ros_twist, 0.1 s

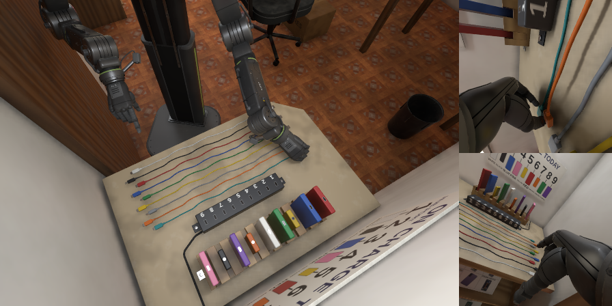R 407 81 142, 18 24 -95, 88 39 26, 60, tips 13 -11 103, 13 88 104, 5 36 63, -9 33 56, -18 33 50. L 370 590 12, -41 53 -74, -79 -62 0, 11, tips 11 -22 104, 13 -56 105, 5 -37 63, -8 -34 56, -18 -33 50. Base. Camera 763 405 759, -42 -6 -90, -16 99 1

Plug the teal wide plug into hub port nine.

right_twist: {linear: {x: -0.004, y: -0.004, z: 0.002}, angular: {x: 0.00, y: 0.00, z: 0.00}}
right_gripper: {position: 0.060}
right_thumb: {thumb_x: 0.000, thumb_y: 0.000, thumb_z: 0.000}
right_index: {index_x: 0.000, index_y: 0.000, index_z: 0.000}
right_middle: {middle_x: 0.000, middle_y: 0.000, middle_z: 0.000}
right_ring: {ring_x: 0.000, ring_y: 0.000, ring_z: 0.000}
right_little: {little_x: 0.000, little_y: 0.000, little_z: 0.000}
left_twist: {linear: {x: -0.003, y: 0.001, z: 0.000}, angular: {x: 0.00, y: 0.00, z: 0.00}}
left_gripper: {position: 0.012}
left_thumb: {thumb_x: 0.000, thumb_y: 0.000, thumb_z: 0.000}
left_index: {index_x: 0.000, index_y: 0.000, index_z: 0.000}
left_middle: {middle_x: 0.000, middle_y: 0.000, middle_z: 0.000}
left_ring: {ring_x: 0.000, ring_y: 0.000, ring_z: 0.000}
left_little: {little_x: 0.000, little_y: 0.000, little_z: 0.000}
cmd_vel: {linear: {x: 0.000, y: 0.000}, angular: {z: 0.00}}
